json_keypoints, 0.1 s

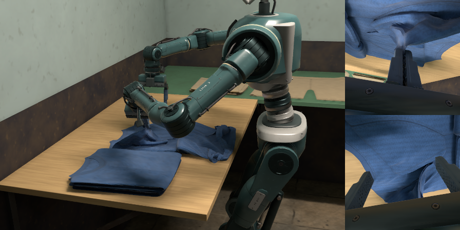R 483 -85 942, 1 10 -100, -100 -4 -1, 100. L 461 75 906, 3 -60 -80, 100 5 0, 2. Base. Camera -69 1571 1489, 26 -91 -33, -96 -26 -3
{"right": {"points": [481.9, -97.1, 1061.0, 542.9, -83.0, 942.3, 422.9, -87.9, 940.8]}, "left": {"points": [457.8, 146.2, 1002.5, 472.5, 75.2, 906.2, 450.0, 74.2, 906.2]}, "base": [0.0, 0.0, 0.000]}

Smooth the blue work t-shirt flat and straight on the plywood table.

{"right": {"points": [481.8, -95.1, 1060.0, 542.9, -81.0, 941.3, 422.9, -85.9, 939.8]}, "left": {"points": [455.5, 157.8, 999.9, 469.3, 82.6, 906.8, 447.3, 81.7, 906.9]}, "base": [0.1, -0.1, 0.000]}
